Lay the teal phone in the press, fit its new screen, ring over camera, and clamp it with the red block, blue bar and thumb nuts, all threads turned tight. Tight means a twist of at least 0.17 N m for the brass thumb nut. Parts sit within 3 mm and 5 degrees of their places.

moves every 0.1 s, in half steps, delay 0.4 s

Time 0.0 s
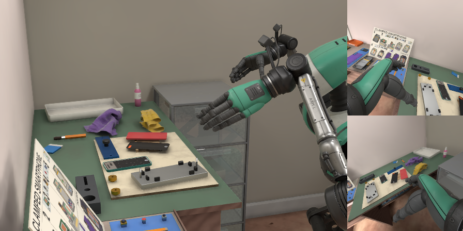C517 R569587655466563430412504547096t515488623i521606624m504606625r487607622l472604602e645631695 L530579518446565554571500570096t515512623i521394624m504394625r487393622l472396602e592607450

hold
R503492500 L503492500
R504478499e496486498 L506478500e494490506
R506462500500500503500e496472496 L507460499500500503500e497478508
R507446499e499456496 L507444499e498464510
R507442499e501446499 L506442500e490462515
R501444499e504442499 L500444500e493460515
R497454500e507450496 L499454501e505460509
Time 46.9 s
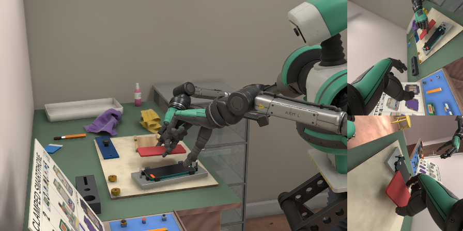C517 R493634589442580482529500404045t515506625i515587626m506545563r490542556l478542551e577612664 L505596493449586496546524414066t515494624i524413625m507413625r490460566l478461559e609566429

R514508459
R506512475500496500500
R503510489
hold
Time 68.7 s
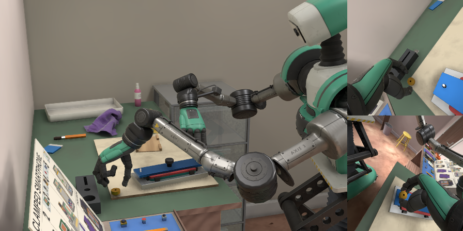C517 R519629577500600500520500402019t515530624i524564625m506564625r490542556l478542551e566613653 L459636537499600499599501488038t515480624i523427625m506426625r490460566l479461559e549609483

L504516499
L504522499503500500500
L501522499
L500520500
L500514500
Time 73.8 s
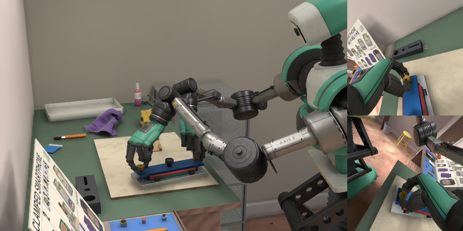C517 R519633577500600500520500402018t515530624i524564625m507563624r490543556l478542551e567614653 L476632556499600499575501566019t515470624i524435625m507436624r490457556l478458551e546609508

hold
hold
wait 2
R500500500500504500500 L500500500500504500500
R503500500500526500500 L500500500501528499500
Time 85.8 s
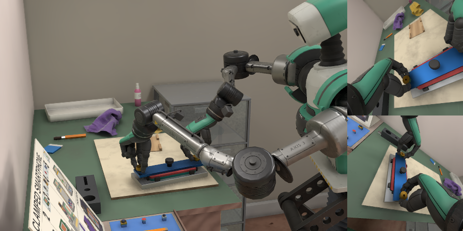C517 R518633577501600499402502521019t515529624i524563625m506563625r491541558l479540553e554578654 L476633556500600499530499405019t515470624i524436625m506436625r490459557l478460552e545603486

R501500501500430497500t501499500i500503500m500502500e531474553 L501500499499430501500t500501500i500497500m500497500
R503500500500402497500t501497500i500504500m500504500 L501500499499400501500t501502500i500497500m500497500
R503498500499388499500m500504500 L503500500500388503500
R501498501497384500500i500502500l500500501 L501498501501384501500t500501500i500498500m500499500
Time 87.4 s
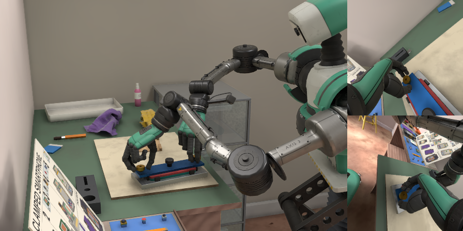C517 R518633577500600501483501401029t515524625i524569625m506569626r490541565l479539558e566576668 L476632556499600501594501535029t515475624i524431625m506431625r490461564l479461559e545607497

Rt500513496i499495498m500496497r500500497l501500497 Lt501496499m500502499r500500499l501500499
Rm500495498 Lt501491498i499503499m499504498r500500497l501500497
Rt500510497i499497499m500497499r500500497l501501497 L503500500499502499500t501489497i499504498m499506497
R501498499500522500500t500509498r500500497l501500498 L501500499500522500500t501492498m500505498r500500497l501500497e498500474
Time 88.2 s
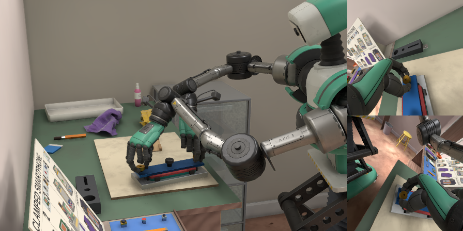C517 R518633577500600500519500402020t515529624i524564625m507564625r490541562l479540556e563578665 L476633556499600500575501566019t515470623i524436625m506436625r490460564l479461557e545606504

R501498499500590500500t502511497i500495499m499495498l500501498 L500500500501590499500t500489497e514500428
R500498497500590500500t502513496r500501498 L501500501501590499500t500488497i499507498m499507498r499499498l500499498
R499498499500594500500m500494498l500501499 L503498500503594500500
R499498499503600500500t502514496i499494499m500494498r499501499l500501499 L503500500503600500500
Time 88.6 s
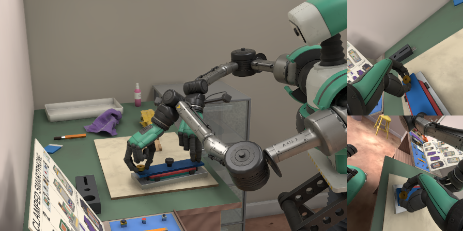C517 R518633577500600501469501405020t514529624i523564625m507564625r490540559l479540554e570575670 L476633556499600500598501520020t516471624i524436625m507436625r491461560l479461554e546608490

R499498499503608500500 L501500499503608500500r500499499l500499499
R499498499503614500500r500501499 L500500500501612499500
R497498500503616500500e425506419 L500500500501614499500
R497498500503616500500 L500500500501616499500r500498499l500499500
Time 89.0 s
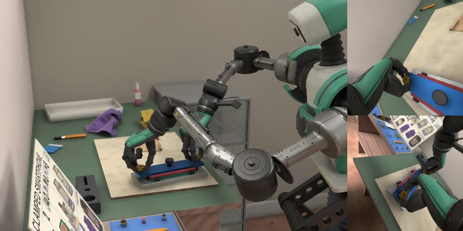C517 R518633577501600500418501443019t514529624i524564625m506564625r490541557l478541552e568574669 L476633556499600500591500458019t514470624i524436625m506436625r490460558l479460552e549607480

R499498501504608502500t502507498i499498499m500497499e436506407 L500500500501608499500t500494499i500503499m500504499r500499500
R500498500504592502500t500501500i500501500m500501500e451502420 L501500501501590499500t500499500i500499500m500499500r500501500l500501500
R500498500504548499500t500499500 Lt500501500l500501500
R501498501503490497500i500502500m500502500 L503500500501490501500i500498500m500498500r500501500
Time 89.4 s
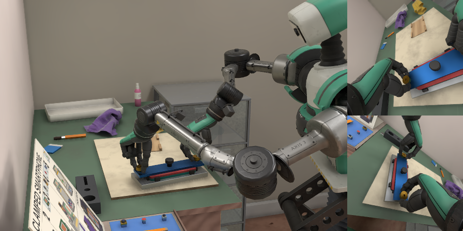C517 R518633576501600499400502507019t514529624i524563625m506564625r490542556l478542551e558576660 L476633556500600499544499410019t514470624i524436625m506436625r490459557l479459551e547604481

R501500501501440499500t501499500i500503500m500502500 L501500499499438501500t500501499i500497500m500497500
R501498501500406500500t501498500i500504500m500503500e549482580 L501498499499404501500t500501499i500497500m500497500
R501498501499390499500 L501498501500390500500t500502500m500498500
R503498503499384499500t500498499 L503498503501384501500i500499500m500498500r500500502l501500501
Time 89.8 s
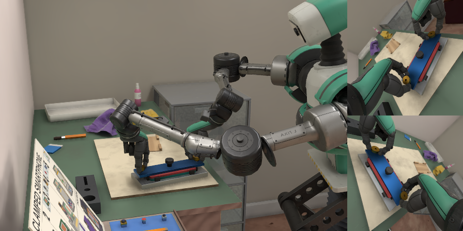C517 R518633576500600499421501561022t512527624i524564625m506565625r490542556l478542551e549576646 L476633556500600500487500401022t514473624i524435625m505435625r490460557l478459551e542597492

R503500503499386499500t501499500i500502500m500501500r500499502l500499501e572494575 L503498503501386501500t501501501i500499500r500500503
R500500503497392500500r500498506l501498505 L500498503501392501500r500501504l501501505
R499500501497398500500m500501500l500499504 L499500501500398500500t501501500m501500500r500500506l500501504
R499500501497404500500l500499503 L499500501500404500500
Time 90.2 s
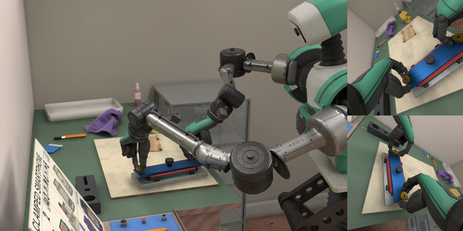C517 R518633576501600500401501510027t513525624i524567625m506567625r490542556l478542551e557574658 L476633555500600499541499409026t514473623i524432625m506432625r490460557l478459551e546603481

R499500501497408500500r500500502l500500502 L500500500500408500500l500500502
R499498501497410500500t501500500r500500502 L500500500497408500500r500500502
R500500500497410500500l500500502 L500500500497408500500l500500502e481490573
R500498500497410500500t501503500i500497500m500497500r500500503l501499503 L500500500499410499500t500498500i500502500m500504500r500500502l500501503
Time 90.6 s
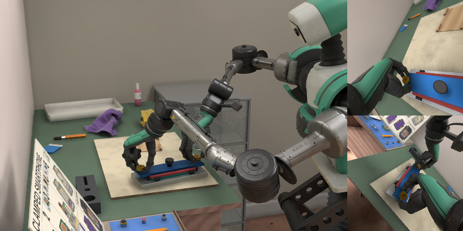C517 R518633577501600502426502432030t514524624i524569625m506569625r490540562l478540555e570573671 L476633556499600501595501470028t515475624i524432625m506431625r490460563l479460556e548607482

R500500500499416499500t500505500i500495500m500496500 L499498499499416499500t500496500i500504500m500505500
R500500497500436500500m500496500 L503500500497436497500m500505500
R501500499500488500500t500504500i500495500m500496500 L503500500499488499500t500497500i500504500m500505500
R501500501500540500500t500499500i499500500m500496500 L503500500499540499500t500502500i500502500m500501499
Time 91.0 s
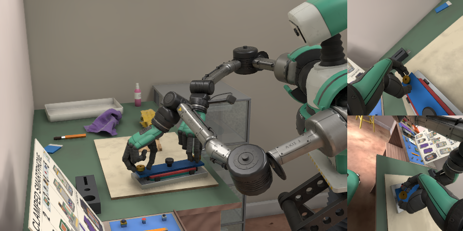C517 R518633577500600501480501402030t515524624i524569625m506569625r490540564l478540557e567576668 L476633556498600501595501532029t515475624i524432625m506431625r490460565l478460558e545606495

R501500501500576500500t500504499i499498500m500499500 L503500500499574499500t501496499m500503498r500500499l501499499e507506429
R500500500500588500500t501510497i499496498m500497498r500500498l500501498 L503500500500588500500t501490498i499503499m500504498r500500497l501499498
R500498500500590500500t502515496i499493498m500495497r500500497l500500497 L501500501501592499500t501487497i499506498m499507498l501500497
R501498499500590500500 L501500501501590499500r500500497l500500497
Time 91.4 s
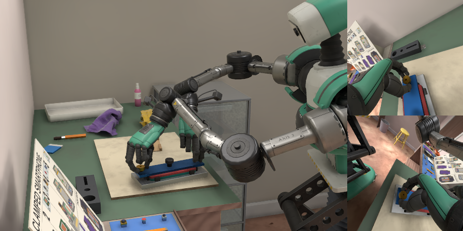C517 R518633577500600501508501400022t515528625i524565626m506564625r490540566l479539559e565578667 L476633556499600500583501556021t515472624i524436625m507436626r490460566l478461560e544606499

R501498499500590500500m500495498r500500497l501500498 L501498501501590499500t501489497i499508498m500508497r500500497
R500498500501596501500i499493498r500500497l501501498 L501500501501596499500i499507498l500500498
R499498499503602500500l501501498 L501500501501602499500r500500497l501499498e505486465
R499498499503608500500r500500497l500500498 L503500500501608499500l501499498
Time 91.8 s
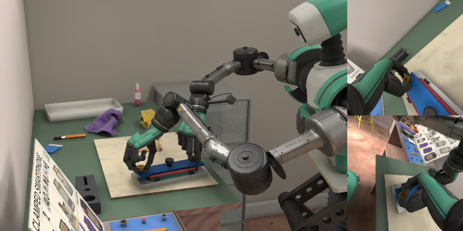C517 R518633577501600501450501413019t515529624i523564625m506564624r490540564l479539557e570574671 L476633556499600500600501500019t515470624i524435625m506436625r491460564l479461557e547606485

R499498499501614501500e429502429 L503500500501612499500r499500497l500499498
R499498501501618501500r499500497l500500498 L501500501501616499500
R499498501503616500500t502512497i499495499m500496499e427508404 L501500501501616499500t501490498i499505499m500507498r500500498l500500498
R499498501504602499500t501505499i500498500m500498500r500501500l500501500e440504411 L504500502501602499500t500496499i500502499m500503499r501500500l501500500
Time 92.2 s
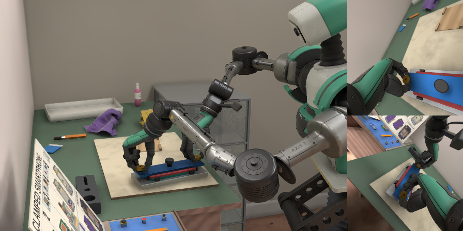C517 R518633577501600500411501455019t514529624i523564625m506563624r491540561l479540555e567575669 L476633556500600499583500444019t515470624i524436625m506437625r491460561l479460555e548605479

R499498501506582500500t501500500i500501500m500501500r501500502l500500501 L504500502501582499500t500500499i500499500m500499500r501500501l501500501
R500498500503532500500t500499500i500502500m500501500e482496467 L504500502500530500500t500501500i500498500m500498500
R501498501501474499500t501500500i500503500m500503500 L504500502500474500500t501501500i500498500m500498500l500500501
R501498501501426499500t501499500i500503500m500503500 L503500497497426500500t501501500i500497500m500497500
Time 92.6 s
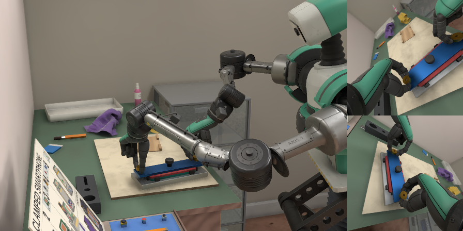C517 R518633577501600498405501532019t514529624i523563625m506563624r490540558l479540553e554576654 L476633556500600499519500402019t515470624i524436625m506437625r490460558l479459553e544600485

R501500501500400500500e555486583 L501500499499398499500m500497500
R501500501499388499500t500499499 L501498501500386500500
R501500501499384499500i500501500 L501498501501384501500
R503500500497386500500e569496567 L501498501501390501500i500499500m500499500r499500502l500500502
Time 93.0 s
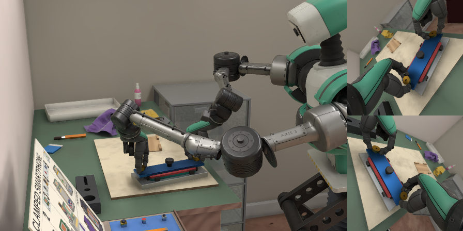C517 R518633577501600499413501549025t514526625i524566625m506565625r491540560l479540554e552575651 L476633556500600500501500400024t514474624i524434625m506435625r491460559l479460554e543600487

R501500501497392500500m500501500r499500501l500500502 L501498501500394500500t500501500
R499498501497400500500i500501500r499500502l500499504 L500498500500400500500m500499500
R499500501497406500500m500502500 L499500501499404501500r500500502l500500502
R499498499497410500500i500501500r500500502l500500503 L499500501499408501500r500500502
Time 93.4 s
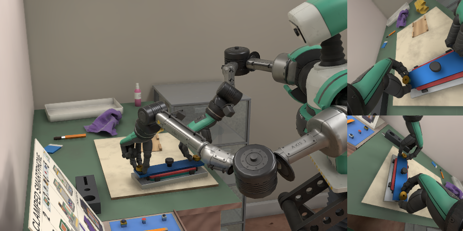C517 R518633577501600501403501475027t515525624i524567625m506567625r491540560l479540554e565573667 L476633556500600500571500429027t515474624i524432625m506432625r491460559l479460554e548604477

R499498499497410500500t500500501m500501501r500500502 L500500500499408499500r500500502
R500500500497408500500r500500502l500500502 L500500500499408499500r500500502l500500502
R500500500497412500500t500504500i500496500m500496500r500500503 L500500500499410499500t500497500i500503500m500505500r500500503l500501503e484488582
R501500499499420499500t501505500m500495500 L501500501497418500500
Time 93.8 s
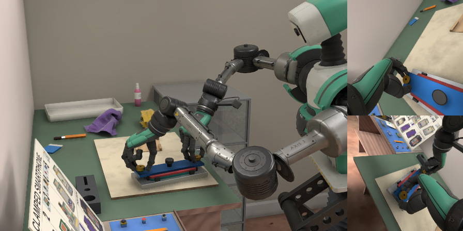C517 R518633577501600502436502424028t515525624i524568625m506568625r490540562l478539557e570573671 L476633556499600501598501482028t515475624i524432625m506431625r490460562l479460556e547605482

R501498499500438500500t500505500i500496500m500495500 L501498499497438500500t500497500i500503500m500505500
R501500499500466500500t500504500i500496500m500495500 L503500500499468499500t500497501i500503501m500502500
Rt500504499i500498500m500499499 Lt501502501i500503501m500501500
Rt500509497i499496499m500497498r500500498l501500498 Lt501502500i500504500
